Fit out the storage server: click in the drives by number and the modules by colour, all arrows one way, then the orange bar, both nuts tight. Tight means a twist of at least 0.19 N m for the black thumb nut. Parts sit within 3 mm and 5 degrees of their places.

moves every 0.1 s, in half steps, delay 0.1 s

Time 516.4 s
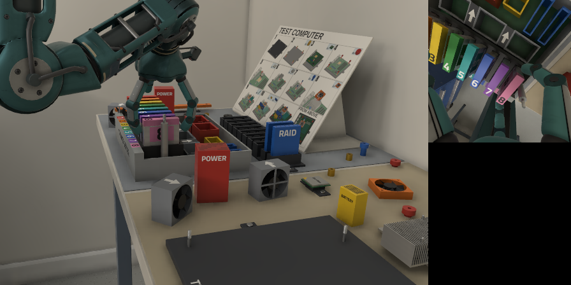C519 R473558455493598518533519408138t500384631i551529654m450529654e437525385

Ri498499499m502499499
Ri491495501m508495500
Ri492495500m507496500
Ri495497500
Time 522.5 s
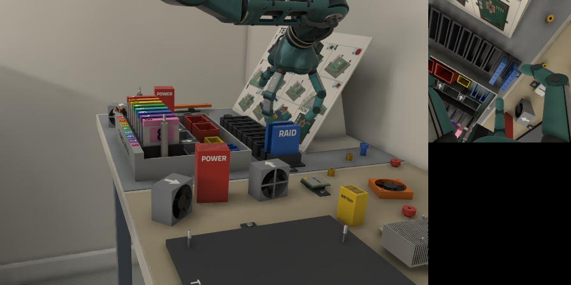C519 R537554468494598517533518407130t500384631i545526652m455526653e487492413

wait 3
R500520500
R500538500
R500542500
R501534502
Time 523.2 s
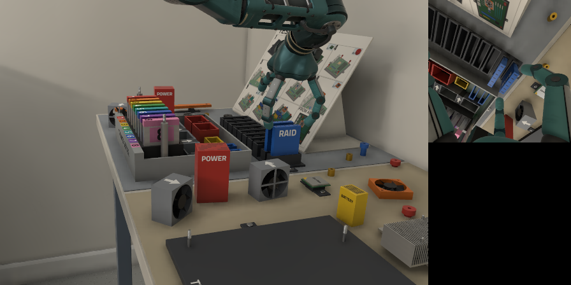C519 R537559468494598517533518407130t500384631i545526652m455526653e488491414

R500518500
hold
hold
R500500500
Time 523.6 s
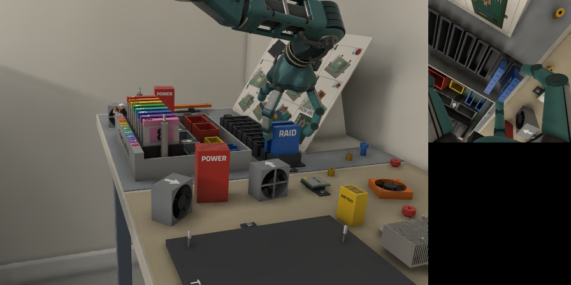C519 R537563468494598517533518407130t500384631i545526652m455526653e489490414

hold
hold
hold
Ri483490500m518490500
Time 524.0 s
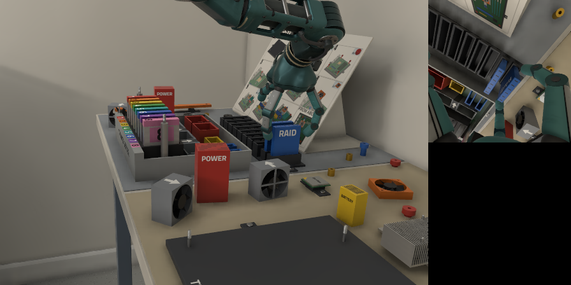C519 R537563468494598517533518407130t500384631i545526652m455526653e489490414

hold
Ri485491500
Ri485491498m516491497
Ri482490497m520489495
hold
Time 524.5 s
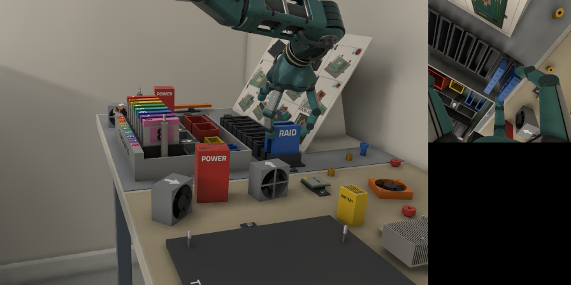C519 R537563468494598517533518407115t500384631i536521654m465520654e489490414

hold
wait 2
R500476500
R500448500
R500432500
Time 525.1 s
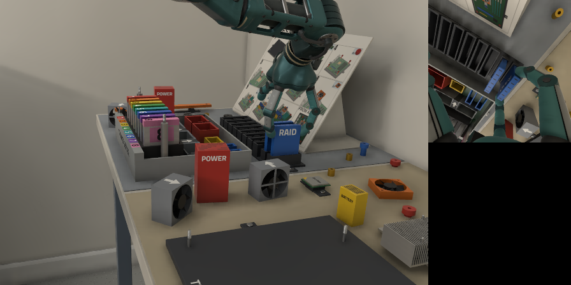C519 R537561468494598517533517407115t500384631i536521655m465520654e489491414

R492432498
R460450493
R425472487
R404490484
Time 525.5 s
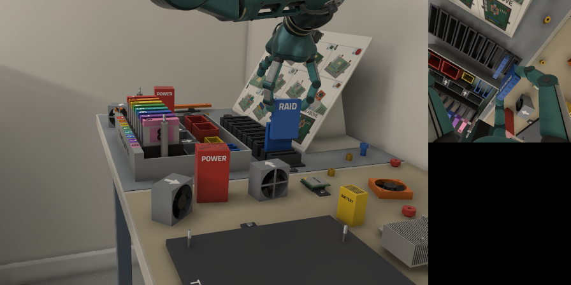C519 R534548467495598517533518407115t500384631i537521655m466520654e483494412

R400498481500498500500
R404506481503498501500
R416516485
R450528492
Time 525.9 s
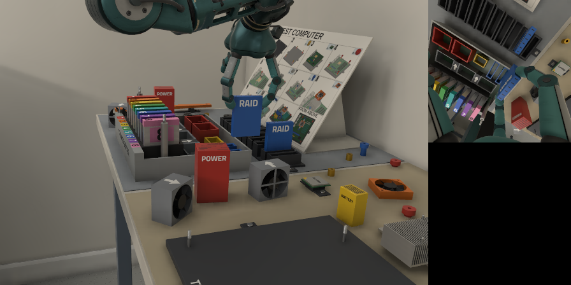C519 R513547464495598518534518408115t500384631i537521655m466520654e465502404

R482536498
R500524500
R503508501
hold
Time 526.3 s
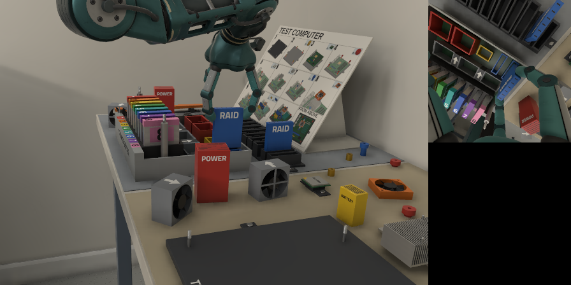C519 R506553462494598518534519408115t500384631i537521655m466520654e459504401

hold
hold
hold
hold
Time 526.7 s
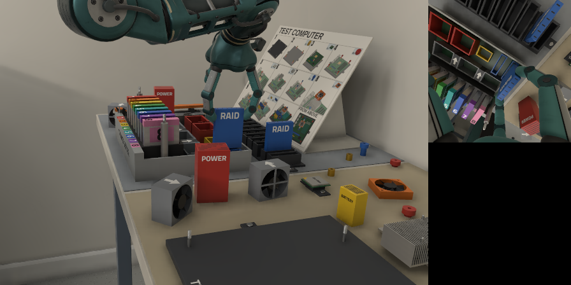C519 R506553462494598518534519408115t500384631i537521655m466520654e459504401

R499502498502498499500
R498504497503496498500
R498508497
R499512498
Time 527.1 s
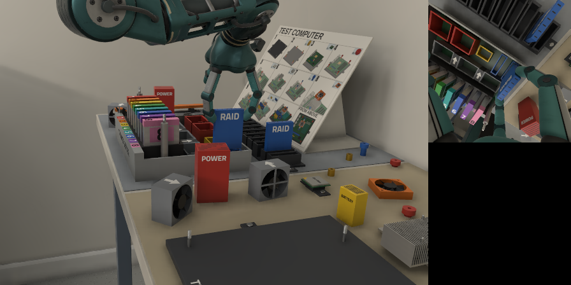C519 R506554462495598519535520408115t500384631i537521655m466520654e459504401

R500514500
R501512502
hold
hold
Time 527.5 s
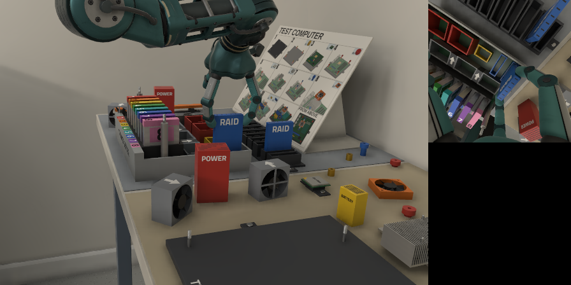C519 R506557462495598519535520409115t500384631i537521655m466520654e459504401

hold
R499510498
R499520498
R500526500
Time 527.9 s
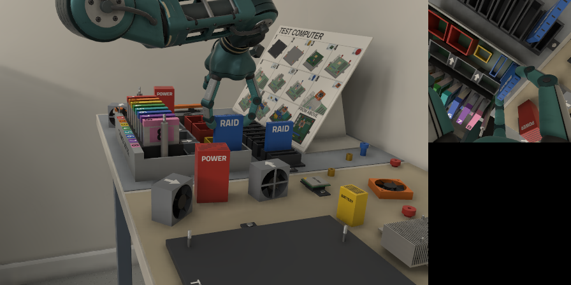C519 R506558462495598519535520409115t500384631i537521655m466520654e459504401

R500530500
R500530500
R497532499
R497530499
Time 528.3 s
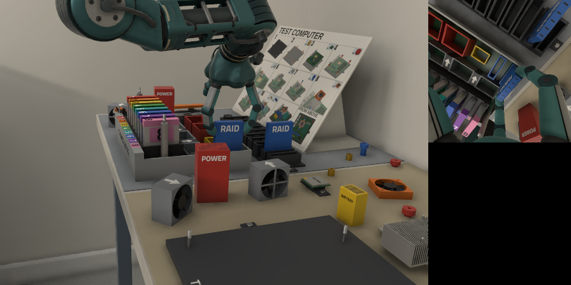C519 R506561462495598520535520409115t500384631i537522655m467519653e459504401

hold
R500506500
R500496500
R500496500
